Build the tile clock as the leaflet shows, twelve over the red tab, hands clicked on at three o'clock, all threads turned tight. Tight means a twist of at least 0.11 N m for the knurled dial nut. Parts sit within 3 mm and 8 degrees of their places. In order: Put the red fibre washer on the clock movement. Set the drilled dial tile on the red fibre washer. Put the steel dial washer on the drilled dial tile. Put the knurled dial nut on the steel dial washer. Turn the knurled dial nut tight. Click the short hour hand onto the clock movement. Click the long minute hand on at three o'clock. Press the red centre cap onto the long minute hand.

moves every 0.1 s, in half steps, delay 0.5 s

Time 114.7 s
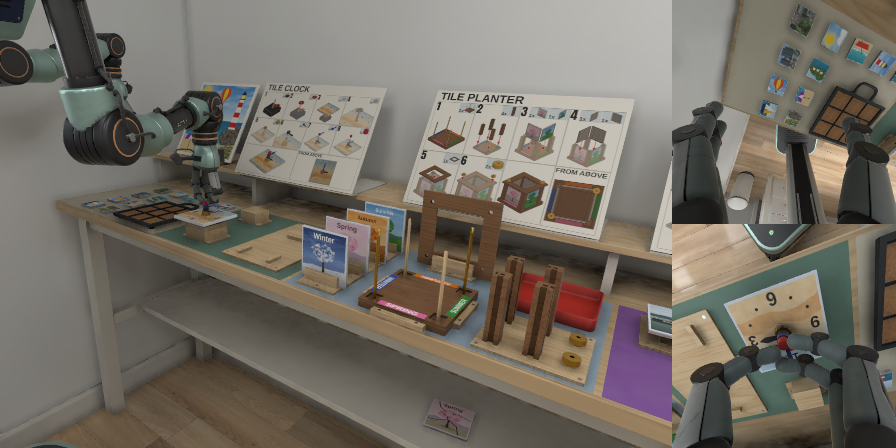C518 R422575517500600500436500576000t500488630i512512632m488499627e401526440 L335540591500600500596500473126t500575645i512426647m488426647e307497518

R498470398m500512501
R498480402
R499488423i500501500
R498494448t500500499
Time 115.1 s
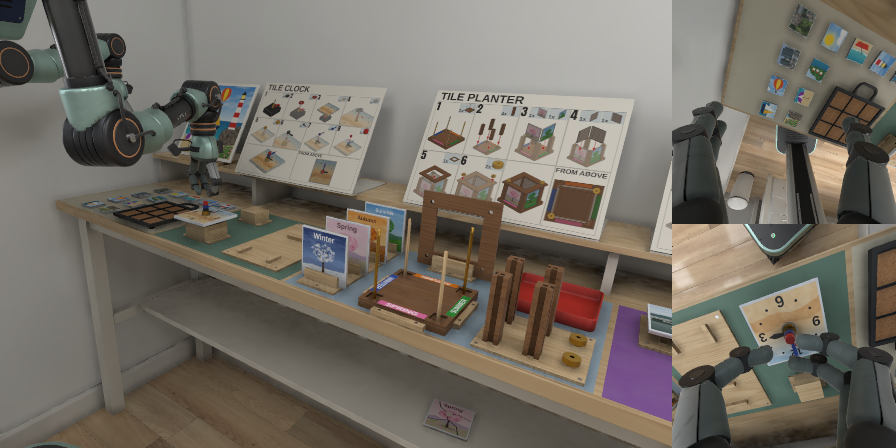C518 R422568512500600500436500576024t500477630i512522631m488515629e402526438 L335540591500600500596500473126t500575645i512426647m488426647e307498518

R498496468t500501499m500501500
R498496485
R499498496
hold
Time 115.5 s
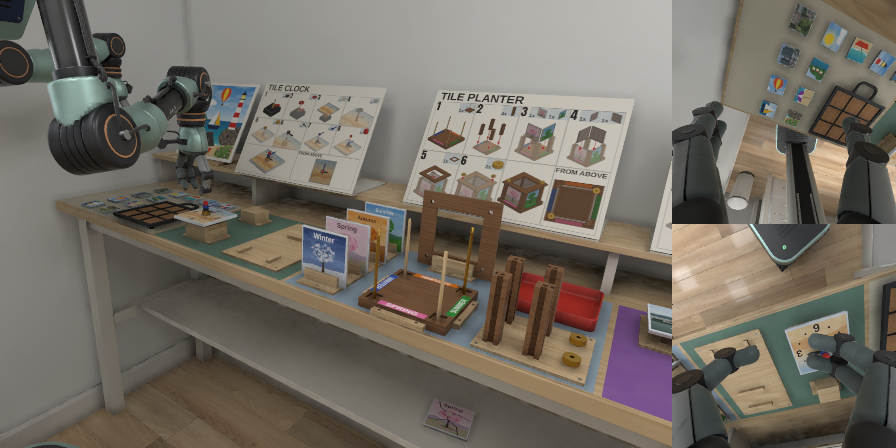C518 R422562492500600501436500576047t500466630i512531630m488531630e409524418 L335540591500600500596500473126t500575645i512426647m488426647e307498518

hold
R499498498
hold
hold
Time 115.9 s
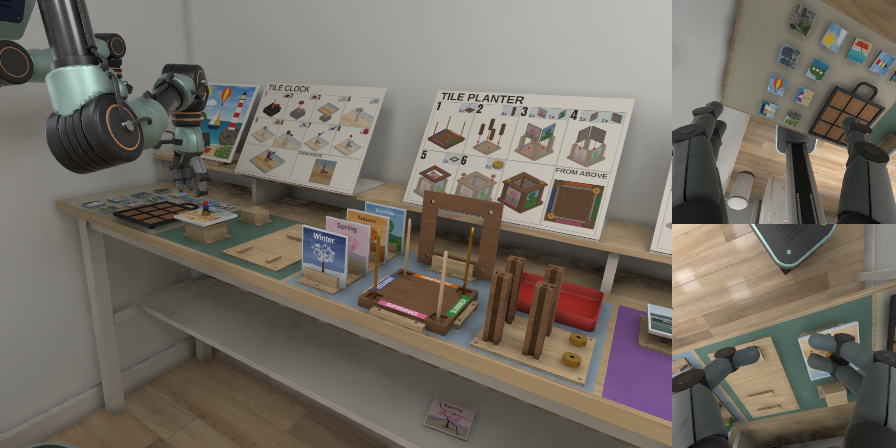C518 R422562487500600500436500576047t500467629i512532631m488531630e414521409 L335540591500600500596500473126t500575645i512426647m488426647e307497518

hold
hold
hold
hold
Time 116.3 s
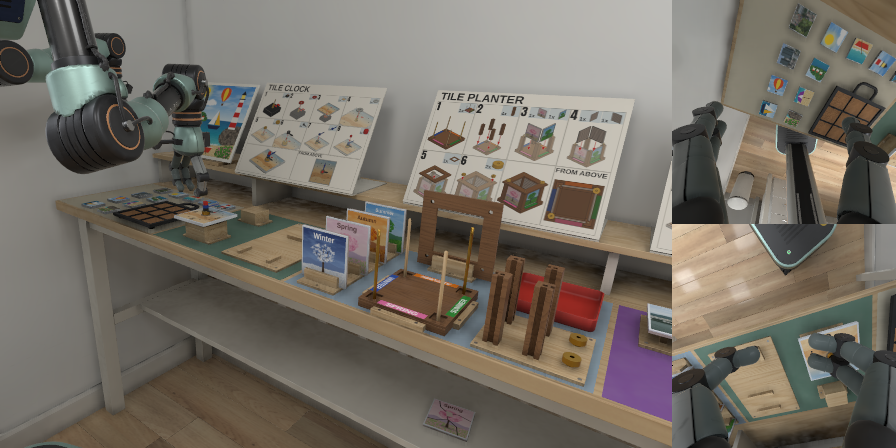C518 R422562487500600500436500576047t500467629i512532631m488532630e414521409 L335540591500600500596500473126t500575645i512426647m488426647e307497518

hold
hold
hold
hold
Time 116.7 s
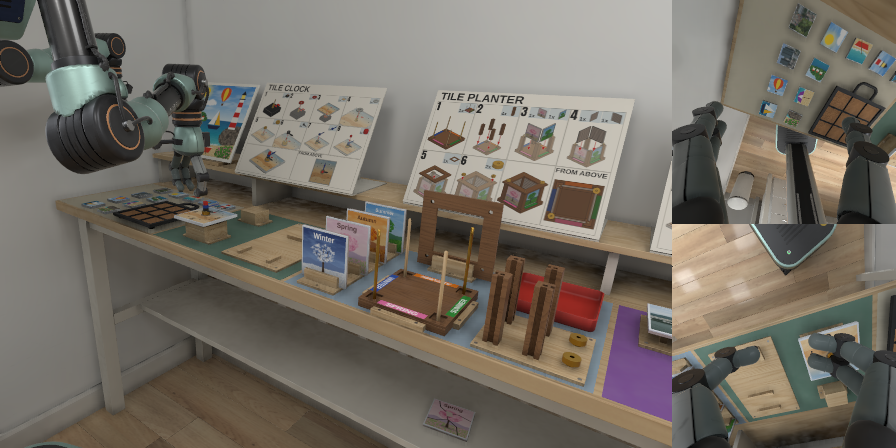C518 R422562487500600500436500576047t500467629i512532631m488532630e414521409 L335540591500600500596500473126t500575645i512426647m488426647e307497518

done
